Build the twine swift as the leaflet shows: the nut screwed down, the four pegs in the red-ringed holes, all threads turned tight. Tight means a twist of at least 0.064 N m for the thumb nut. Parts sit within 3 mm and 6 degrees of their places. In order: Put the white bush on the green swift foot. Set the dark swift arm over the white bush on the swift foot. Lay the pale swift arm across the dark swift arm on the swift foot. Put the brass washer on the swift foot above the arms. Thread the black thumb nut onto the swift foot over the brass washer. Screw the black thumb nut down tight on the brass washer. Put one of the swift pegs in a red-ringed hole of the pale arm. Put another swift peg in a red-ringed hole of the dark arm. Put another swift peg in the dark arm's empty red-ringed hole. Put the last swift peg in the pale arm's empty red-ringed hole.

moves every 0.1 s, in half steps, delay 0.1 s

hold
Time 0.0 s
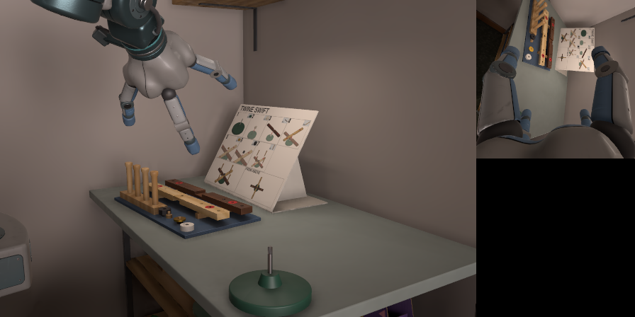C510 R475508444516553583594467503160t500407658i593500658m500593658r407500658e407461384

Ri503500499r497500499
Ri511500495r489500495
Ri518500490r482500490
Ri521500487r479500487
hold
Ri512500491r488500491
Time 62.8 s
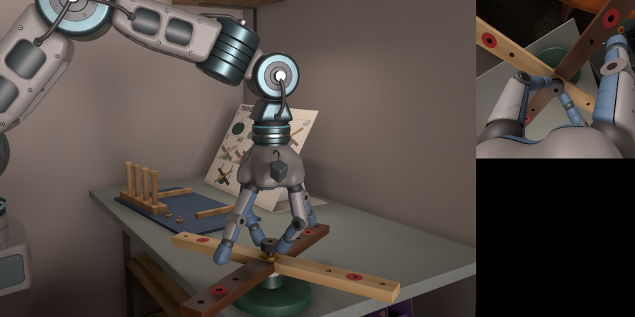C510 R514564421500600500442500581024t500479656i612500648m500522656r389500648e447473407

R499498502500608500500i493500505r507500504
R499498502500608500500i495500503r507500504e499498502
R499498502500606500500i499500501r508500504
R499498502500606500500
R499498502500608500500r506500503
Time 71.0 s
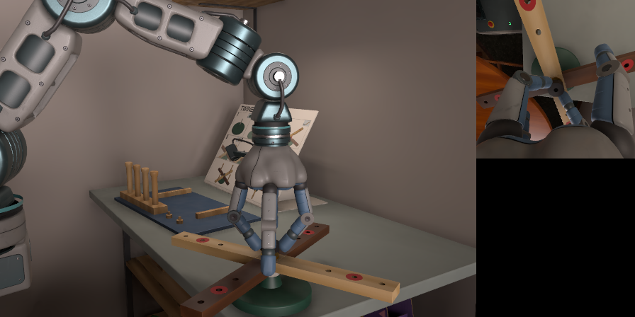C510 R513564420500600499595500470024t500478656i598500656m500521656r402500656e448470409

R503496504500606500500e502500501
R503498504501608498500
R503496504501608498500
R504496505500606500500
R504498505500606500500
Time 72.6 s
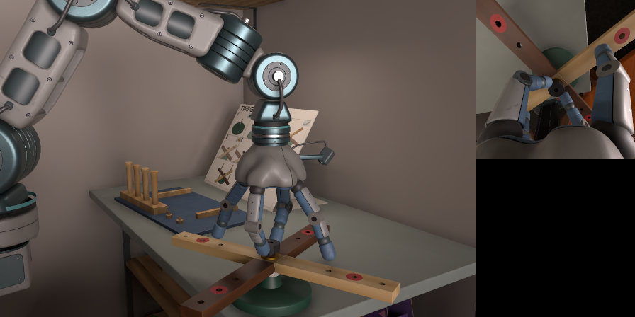C510 R513563421500600500451500413028t500478656i598500656m500524657r402500656e448469411

R502500501500484500500t500493500i508500496m500506499r492500496
R499504502500466500500t500493501i515500491m500507500r485500491
R498502499500432500500i515500491m500505500r484500490
R498500499500402500500i514500490r486500490
R498500499500390500500t500499501i512500491r488500491
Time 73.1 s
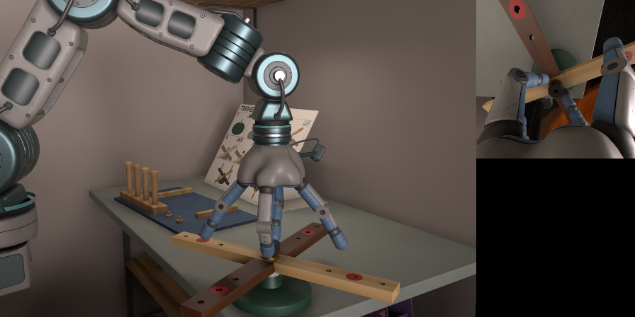C510 R514564421500600500497500400043t500470657i613500647m500532657r386500646e449469410

R498500499500386500500t500499501i509500493r491500493
R500500500500386500500i506500495r493500495
R500500500500386500500i504500497m500500501e499510493
R500500500500386500500r498500498
R500500500500386500500
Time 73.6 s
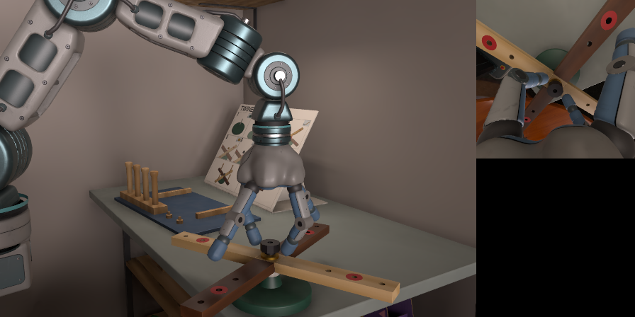C510 R513564421500600500580500439044t500469658i623500639m500532657r376500639e448470409

R502500501500388500500
R500500500500388500500
R498500499500386500500
R500500500500386500500e497508494
R502500501500388500500
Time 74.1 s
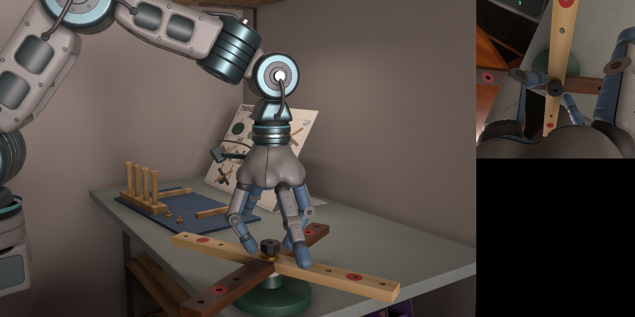C510 R514564421500600500587500549044t500469658i624500638m500532658r376500638e448472408

R500500500500388500500
R499500502498386499500
R500500500498386499500
R500498500500386500500
R500500500500386500500e497508494
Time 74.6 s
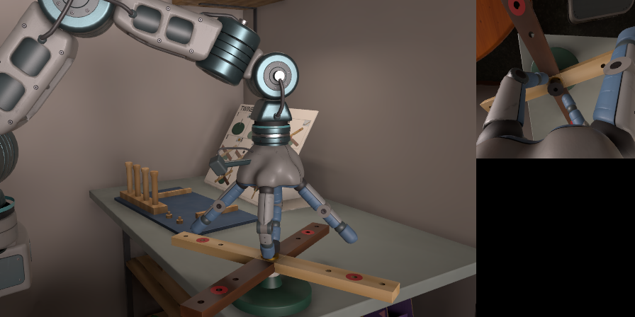C510 R514564421500600500511500599044t500469658i624500638m500532658r376500638e448472408

R500500500500388500500
R498500499500388500500t500506500m500493500
R500500500500386500500t500512500m500487500
R500500500500394500500t500505499m500495499
R500498500500434500500t500506497i499500501m500491496r501500501
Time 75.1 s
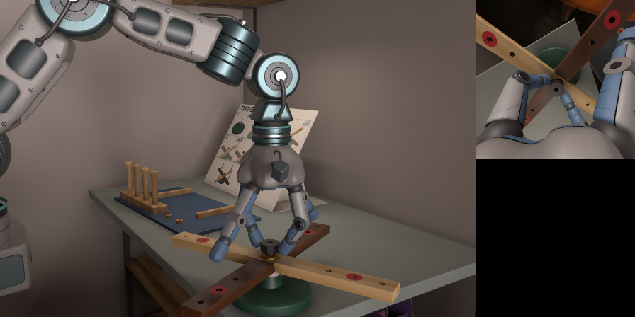C510 R514564421500600500414500551028t500477658i624500638m500524658r376500638e447474406

R500500500500476500500t500510495i496500503m500483492r504500504
Rt500515493i493500506m500476488r507500506
Ri493500506m500477488r507500506
R500498500500508500500i493500505r507500505
R500498500500544500500i493500505r507500505e497500498
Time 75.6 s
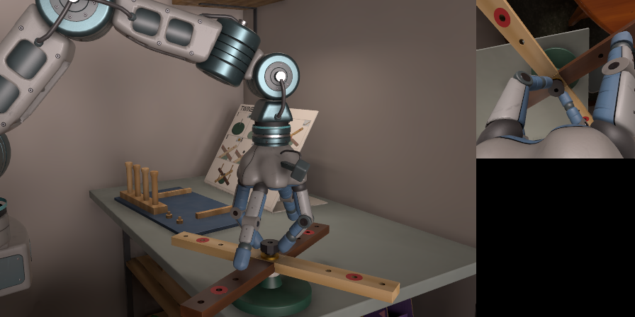C510 R514564421500600500409500542024t500479656i617500644m500522657r383500644e447474406

R500498500500584500500i493500505r507500505
R500498500500604500500i493500505r507500505
R499500502500608500500i493500505r507500505
R499498502500608500500i493500504r507500504e500502500
R499498502500608500500
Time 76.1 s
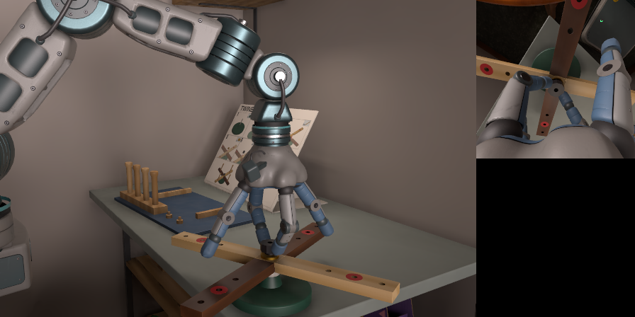C510 R514564420500600500478500598023t500479656i606500652m500521656r394500652e447473407

R499500502500606500500
R501500503500606500500i497500501r503500502
R501498503500608500500i496500502r504500502
R501498503500608500500
R501500503500606500500i496500502r501500500
